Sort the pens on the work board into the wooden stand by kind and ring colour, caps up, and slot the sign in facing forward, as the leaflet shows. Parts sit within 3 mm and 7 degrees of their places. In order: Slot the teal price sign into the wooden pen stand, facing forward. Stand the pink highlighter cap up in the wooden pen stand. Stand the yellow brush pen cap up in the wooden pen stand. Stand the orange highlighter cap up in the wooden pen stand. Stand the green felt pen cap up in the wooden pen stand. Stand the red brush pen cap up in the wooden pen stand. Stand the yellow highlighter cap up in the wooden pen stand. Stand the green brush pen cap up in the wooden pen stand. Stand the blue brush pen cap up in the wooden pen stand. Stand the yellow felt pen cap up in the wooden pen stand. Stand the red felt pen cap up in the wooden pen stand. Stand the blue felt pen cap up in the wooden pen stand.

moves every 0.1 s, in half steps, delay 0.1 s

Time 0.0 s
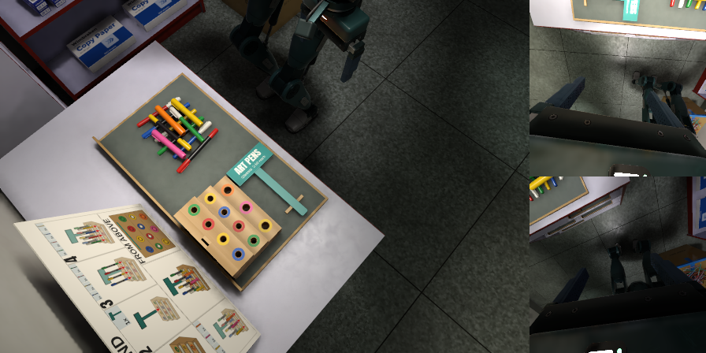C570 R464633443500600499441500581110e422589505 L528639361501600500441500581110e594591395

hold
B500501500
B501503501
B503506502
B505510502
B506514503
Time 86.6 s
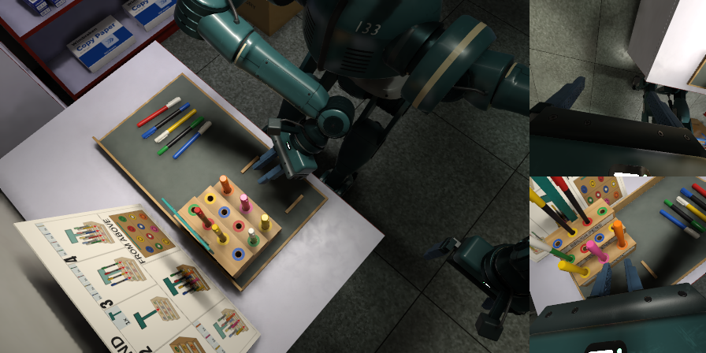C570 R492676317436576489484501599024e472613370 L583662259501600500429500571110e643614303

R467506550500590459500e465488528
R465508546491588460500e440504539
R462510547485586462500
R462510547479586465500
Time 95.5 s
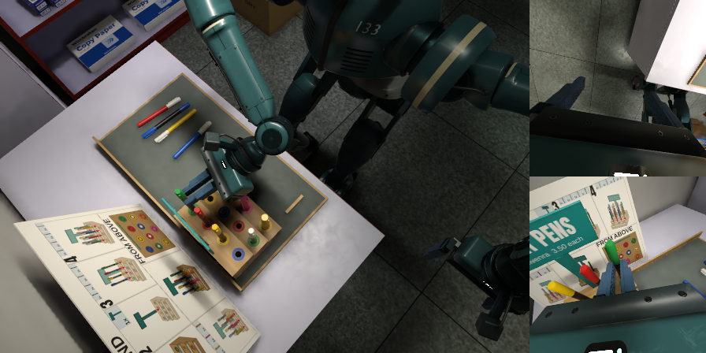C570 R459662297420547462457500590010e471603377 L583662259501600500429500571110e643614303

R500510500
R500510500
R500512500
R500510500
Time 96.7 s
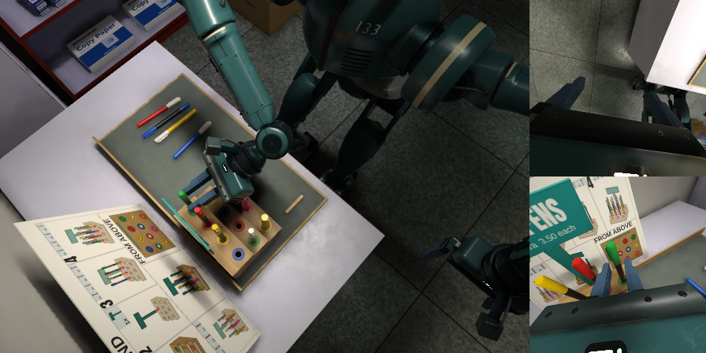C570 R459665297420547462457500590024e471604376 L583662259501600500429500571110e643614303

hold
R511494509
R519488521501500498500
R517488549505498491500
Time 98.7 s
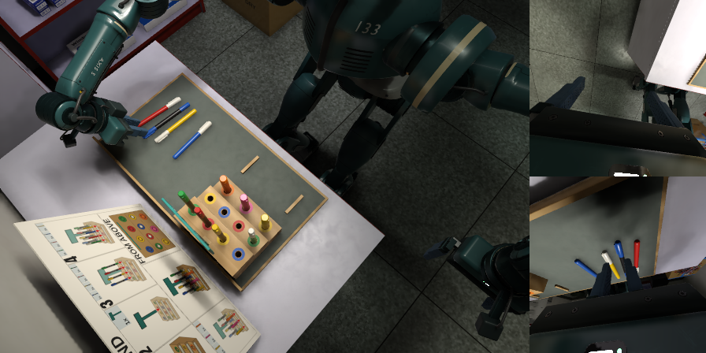C570 R420691353536588530435501576024e438633401 L583662259501600500429500571110e643614303

R500508503
hold
hold
hold
R502510504
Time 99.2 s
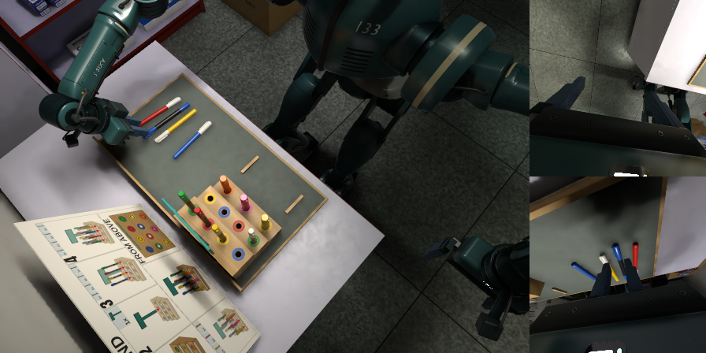C570 R420692353536588531435500576024e438634401 L583662259501600500429500571110e643614303

R505520509
R508528512e494498513
R511530512e494498513
R510526510e495504516
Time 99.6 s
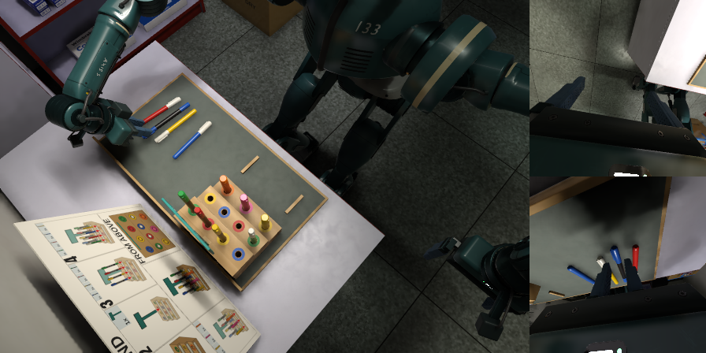C570 R422697355536588531435500576024e437634404 L583662260501600500429500571110e643614303

R508522509e494510513
R506514505
R506508502
R502504501
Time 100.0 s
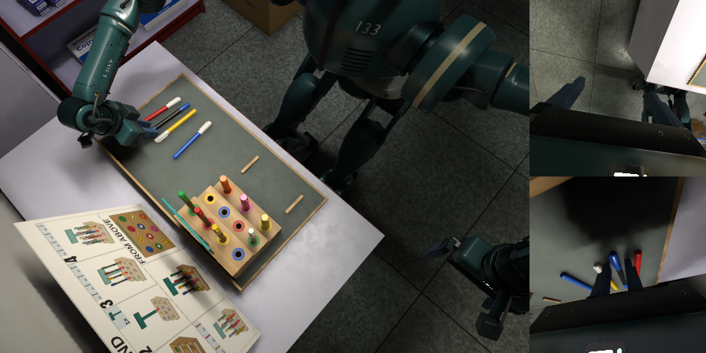C570 R423701357536588531435500576024e436635406 L583662259501600500429500571110e643614303

hold
hold
hold
R500500500500500500476
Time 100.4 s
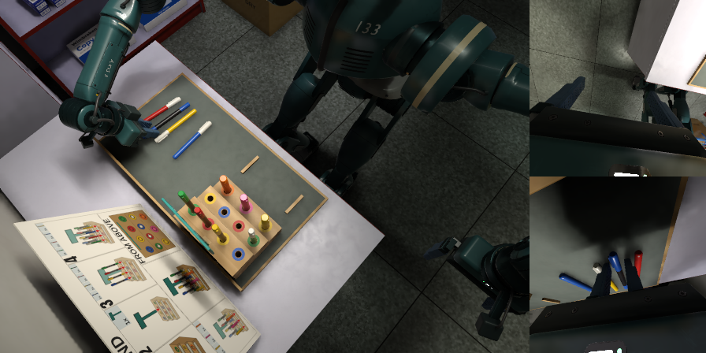C570 R423702357536588531435500576024e436636406 L583662259501600500429500571110e643614303

hold
hold
hold
R501492498
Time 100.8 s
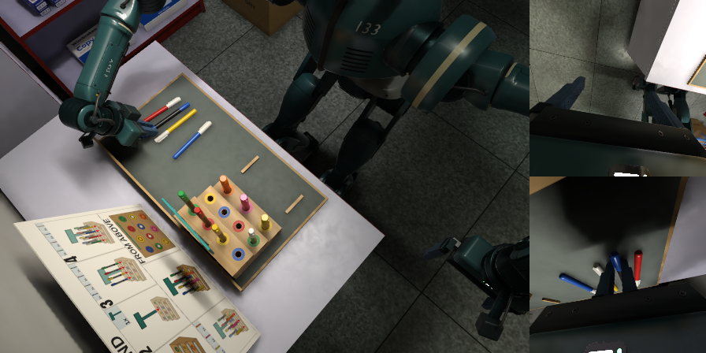C570 R424702357536588531435500576013e436636406 L583662259501600500429500571110e643614303

R503474497
R512448492500498500500
R527420483
R546404468500494500500
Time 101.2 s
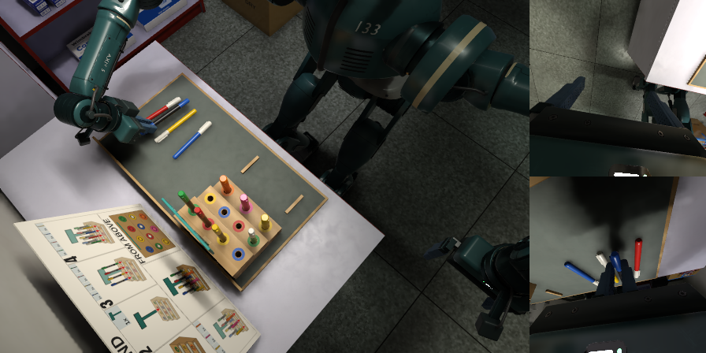C570 R428688354535589531434500575013e436630407 L583662260501600500429500571110e643614303

R566404453500490500500
R581414444501488498500e530454457
R589424438501486498500e538458446
R591432432495484506500e541460446
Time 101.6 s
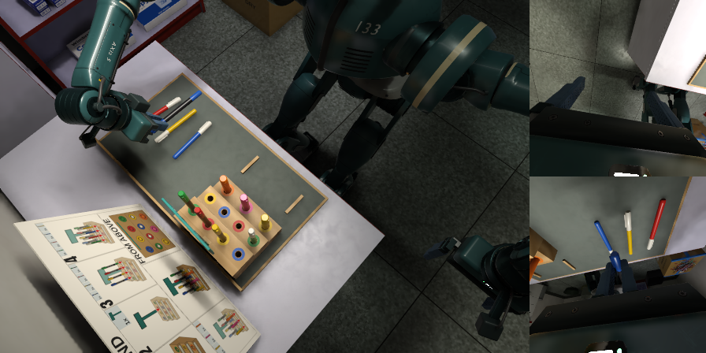C570 R443671343532588534428500569013e442620398 L583662259501600500429500571110e643614303

R589436425484484513500e542456457
R583438420466484526500e538442479
R576440409446484541500e533430504
R568440400431484550500e533428514
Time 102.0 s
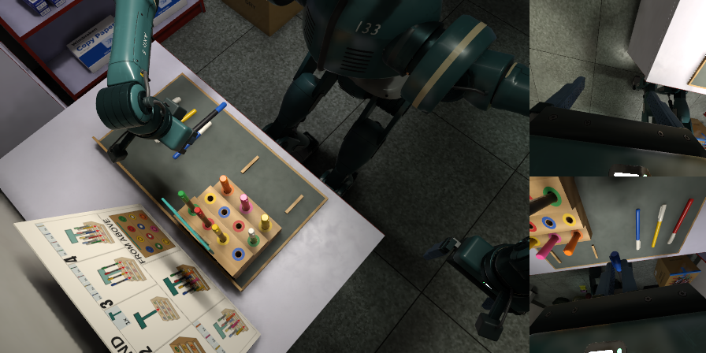C570 R462657325509599514420499560013e451608393 L583662259501600500429500571110e643614303

R561438390423484551500e534434515
R551438379419484550500e537444509
R543440373417484549500e538456500
R539450369417484546500e543470486
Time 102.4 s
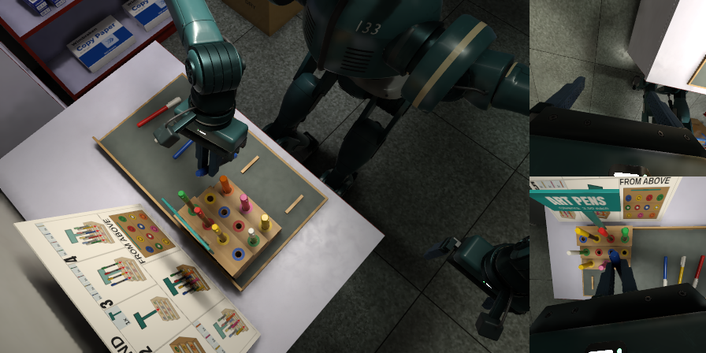C570 R474644299473585455413499550013e460595393 L583662260501600500429500571110e643614303

R537464368422486540500
R535492387438488529500
R524528422462492518500
R512544456481496508500
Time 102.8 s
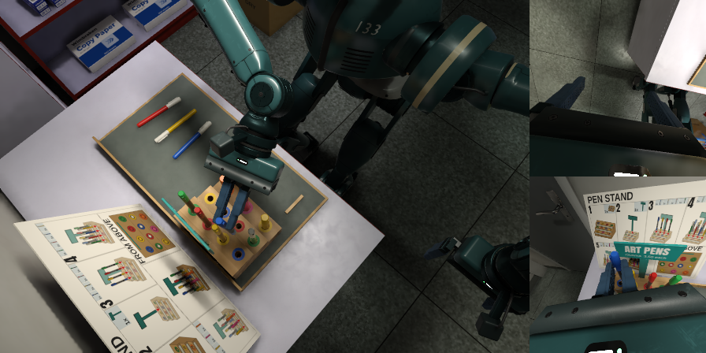C570 R482642276463550422409499543013e469596384 L583662259501600500429500571110e643614303

R502538481
R497524495
R498512499
hold
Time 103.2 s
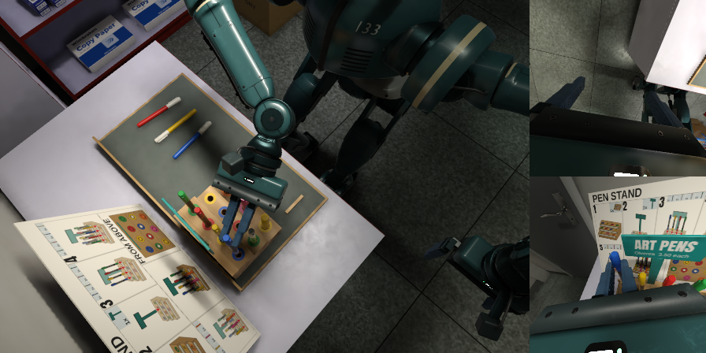C570 R483648273463547420409500542013e469599381 L583662259501600500429500571110e643614303

hold
R500502500499500502500
hold
R500500500
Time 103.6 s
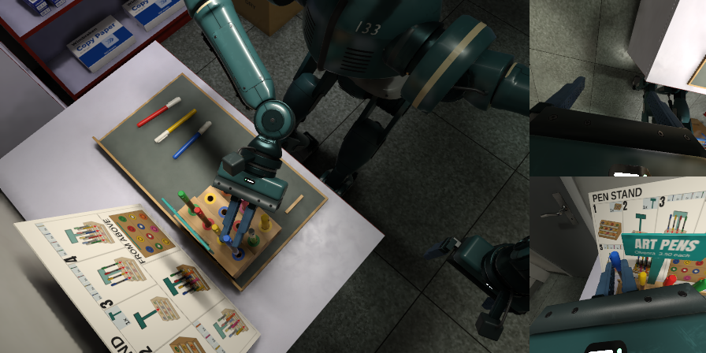C570 R483648273463547420409500542013e470599381 L583662259501600500429500571110e643614303

hold
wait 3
R503504500
R504508498
R506512499
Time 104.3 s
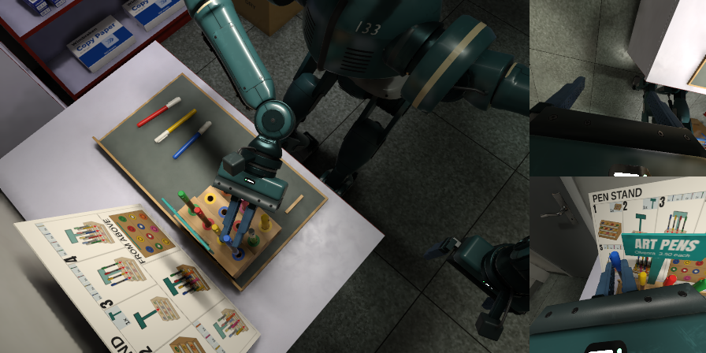C570 R483648273463547420409500542013e470600380 L583662259501600500429500571110e643614303

R503512500
R500510500
R500510500
R500512500
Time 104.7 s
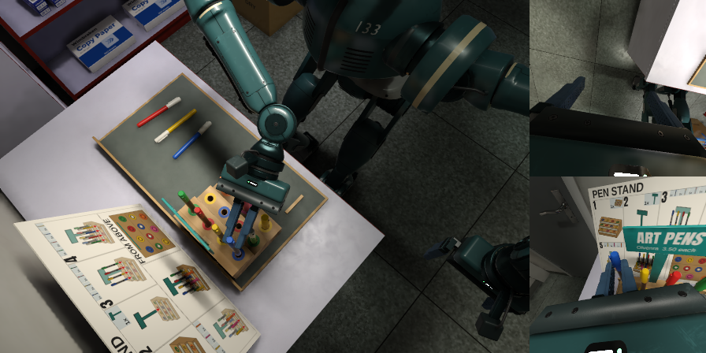C570 R483651273463547420409500542013e470601379 L583662259501600500429500571110e643614303

R500512500
R500510500
R500512500
R500512500
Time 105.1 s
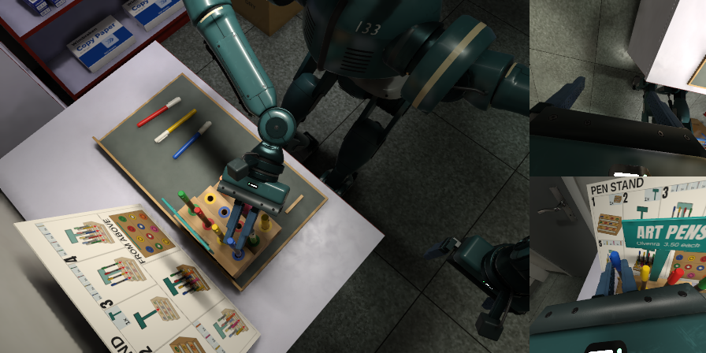C570 R483653273463546420409500542013e470602379 L583662259501600500429500571110e643614303

R500512500
R500510500
R500510500
R499512502
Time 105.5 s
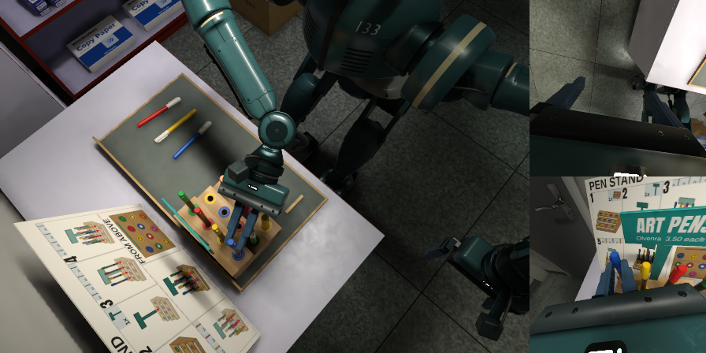C570 R483656273463546420409500542013e469603378 L583662259501600500429500571110e643614303

R502512501
R500512500
R500512500
R500512500
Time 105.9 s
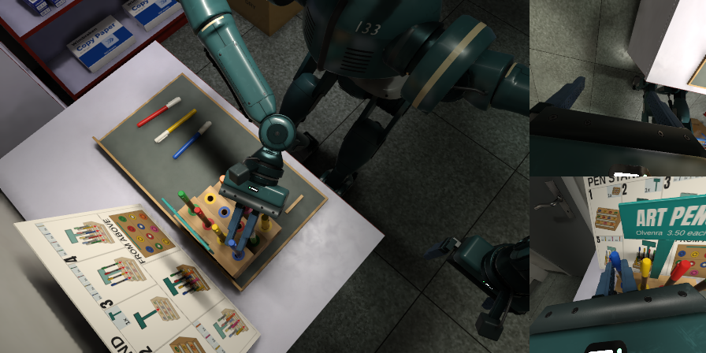C570 R483659273463546420409500542013e469604377 L583662259501600500429500571110e643614303

R500510500
R500508500
hold
hold
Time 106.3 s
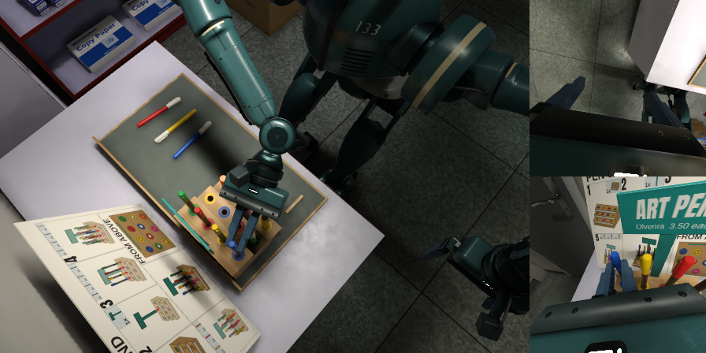C570 R483660273463546420409500542013e469605377 L583662259501600500429500571110e643614303

hold
R502500501500500500511
hold
hold
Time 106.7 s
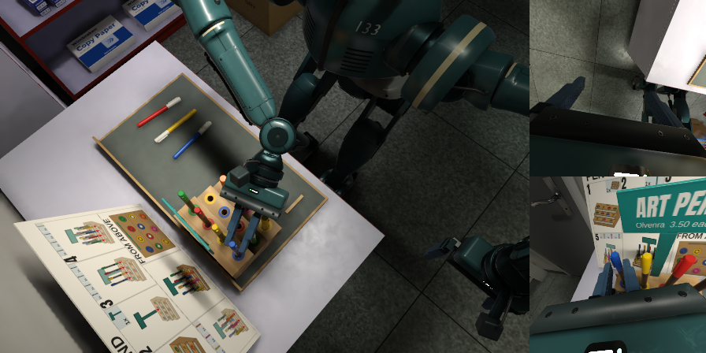C570 R484660273463546420409500542024e469605377 L583662259501600500429500571110e643614303

hold
hold
hold
hold
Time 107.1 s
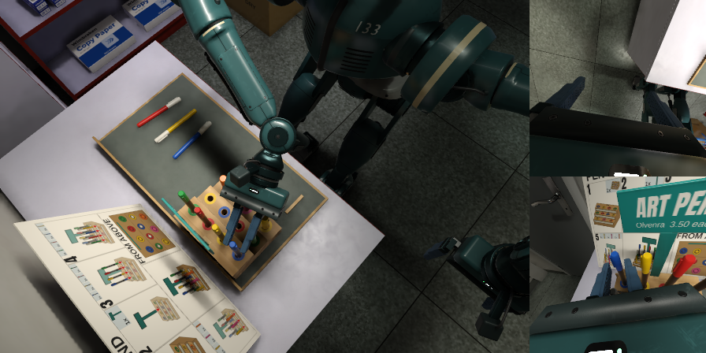C570 R484660273463546420409500542024e469605377 L583662259501600500429500571110e643614303

hold
hold
hold
hold
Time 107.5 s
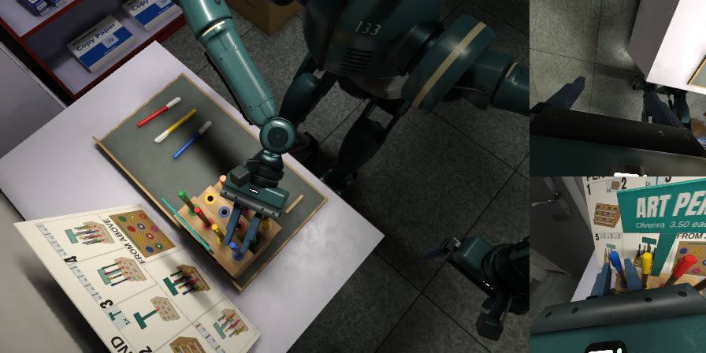C570 R484660273463546420409500542024e469605377 L583662259501600500429500571110e643614303

hold
hold
hold
R503494515
R504488537503500500500
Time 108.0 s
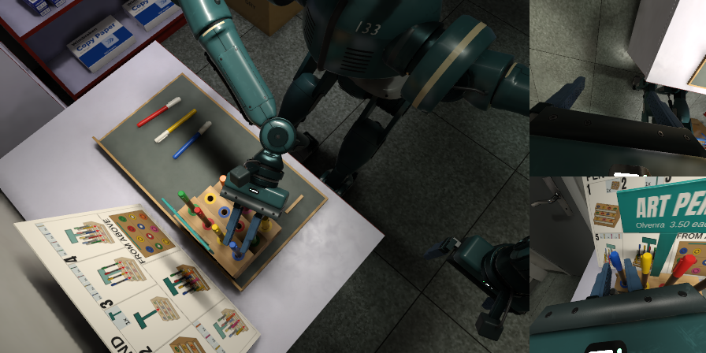C570 R484660275463547420409500542024e469605378 L583663259501600500429500571110e643614303

R492488568508500496500
R473496597518500491500
R450512613539502483500
R430528616560502474500
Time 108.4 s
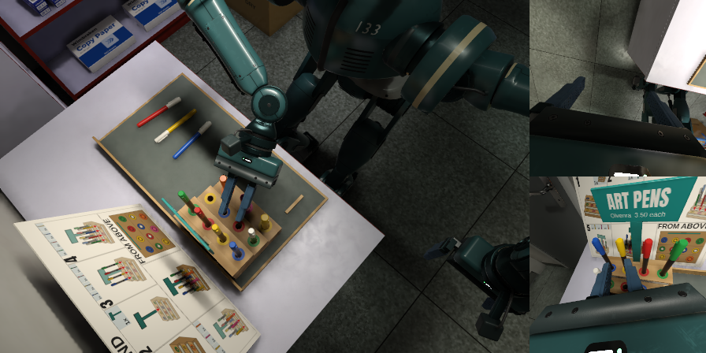C570 R478660294466561429409499543024e460597392 L583662260501600500429500571110e643615303

R419538610570508464500
R412544606574514459500
R408550601574520457500
R409552596570526454500
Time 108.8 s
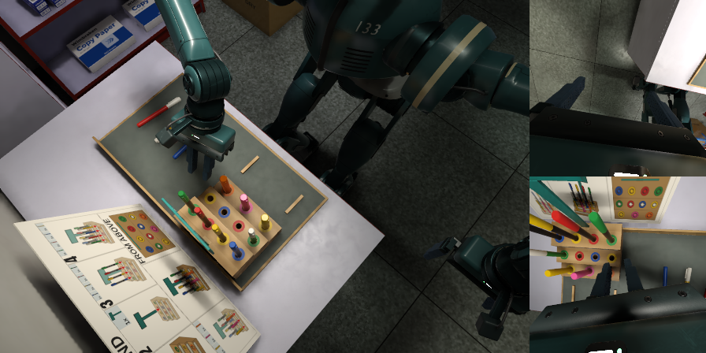C570 R458669317484595474414500551024e448603403 L583662260501600500429500571110e643615303

R410552592567526452500
R411552590565526452500e480568474
R416554589556526453500e484570472
R425554581545522460500
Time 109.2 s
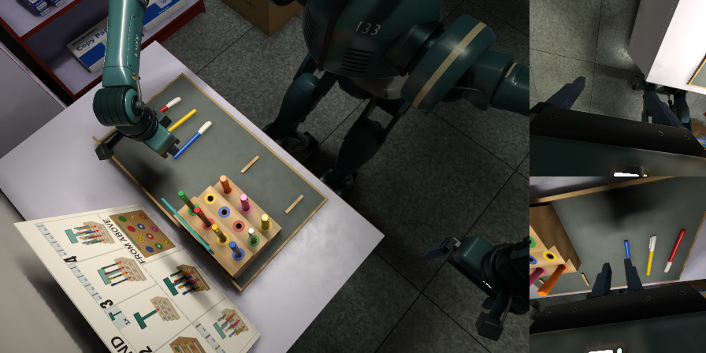C570 R437682339524594524428501569024e443617399 L583662259501600500429500571110e643614303

R439554569530516473500
R458548556516510487500
R477536538507504495500
R492524519
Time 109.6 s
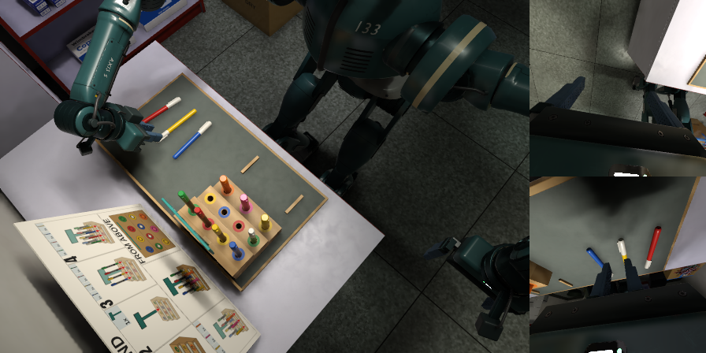C570 R429690349535588531433501574024e440628400 L583662260501600500429500571110e643614303

R499514507
R497506503
hold
hold
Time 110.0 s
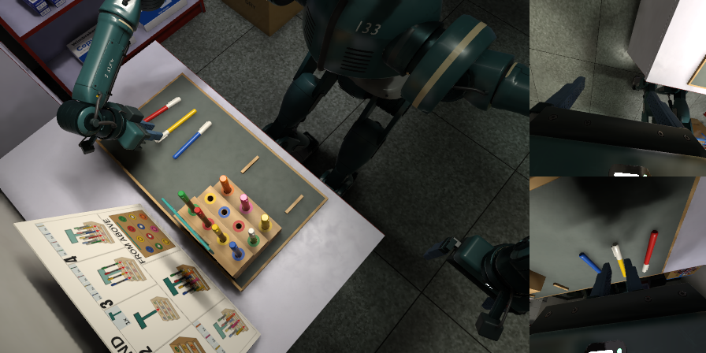C570 R429692350535588532432500574024e439628401 L583662259501600500429500571110e643614303

hold
R502510504
R505520509
R508528512
R510528510
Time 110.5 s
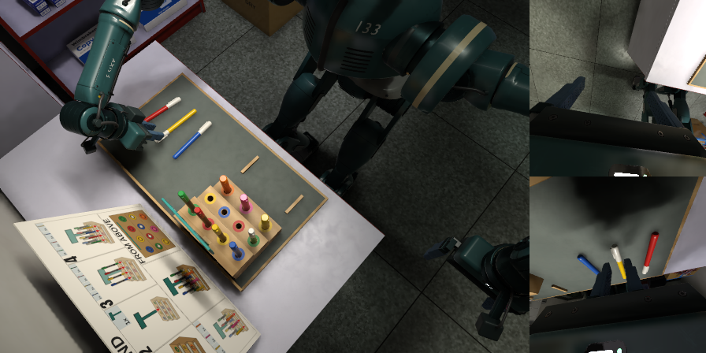C570 R430695352535588532432500574024e438629402 L583662259501600500429500571110e643614303

R508524509
R508520506
R506516505
R505510504
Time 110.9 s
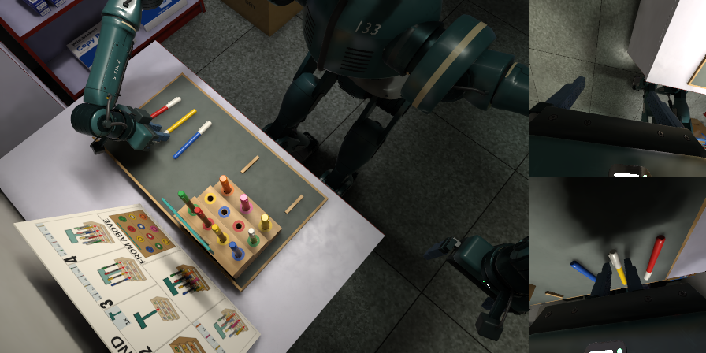C570 R432701354535588532432500574024e437631404 L583662259501600500429500571110e643614303

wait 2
R500500500
hold
R500500500500500500476
hold
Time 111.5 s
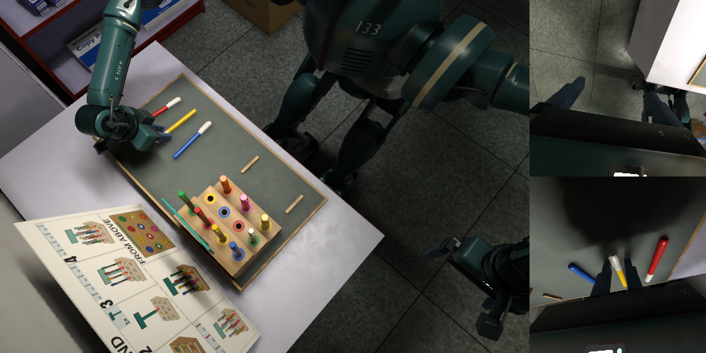C570 R432701354535588532432500574024e437631404 L583662259501600500429500571110e643614303

hold
hold
R500498500
R501484498
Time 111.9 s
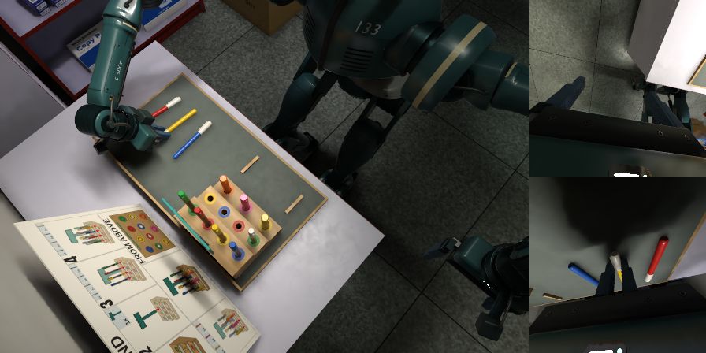C570 R432701354535588532432500574013e437631404 L583662259501600500429500571110e643614303

R504464495499500502500e503474503
R514438483491496511500e506450512
R524416468481492521500e507434523
R535412454463488537500e509418543
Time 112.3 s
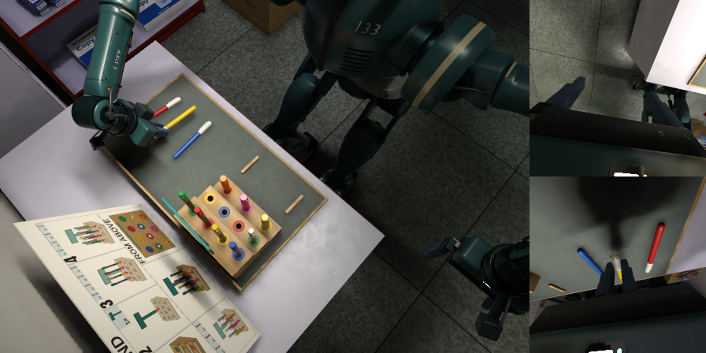C570 R436686348522595523429500571013e438621407 L583662259501600500429500571110e643614303

R543420440447482550500e513414557
R549428429436478557500e516424557
R553432422429478556500e519436546
R555438419427478552500
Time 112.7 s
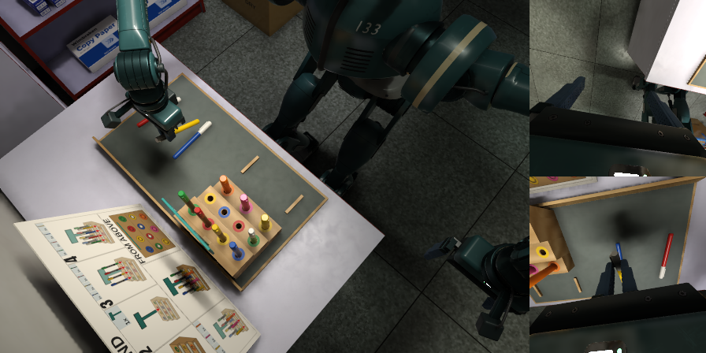C570 R447670332480594473419499558013e442604418 L583662259501600500429500571110e643614303

R554446420428478547500
R553452422432480543500e523468493
R552456423437482537500e517484475
R551462428447484527500e507506459
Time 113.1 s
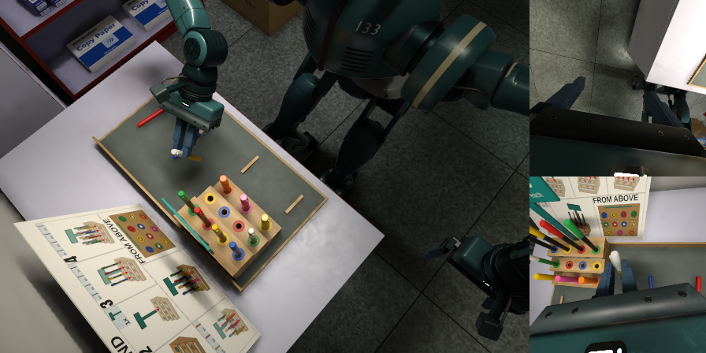C570 R459659315463561429411499546013e446597417 L583662259501600500429500571110e643615303

R548470431462488518500e507514447
R538482443477494510500e509512448
R523498465
R508508486
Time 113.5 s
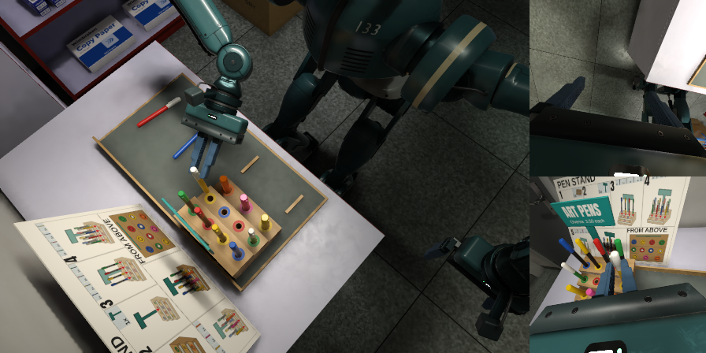C570 R466656306463547420409500542013e448600407 L583662259501600500429500571110e643614303

R504508495499500502500
hold
hold
hold
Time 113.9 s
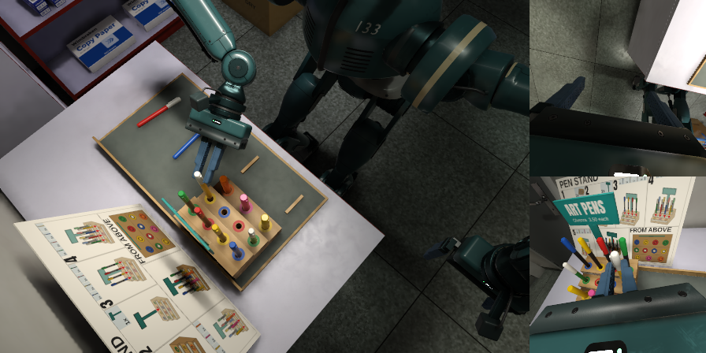C570 R467657305463547420409500542013e448600406 L583662259501600500429500571110e643614303

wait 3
R497504500
R497508500
R499512502
R499512502
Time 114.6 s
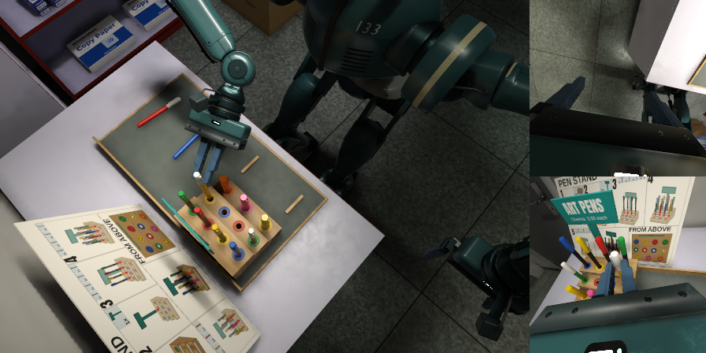C570 R466658305463547420409500542013e448601405 L583662259501600500429500571110e643614303

R500512500
R500512500
R500512500
R500510500
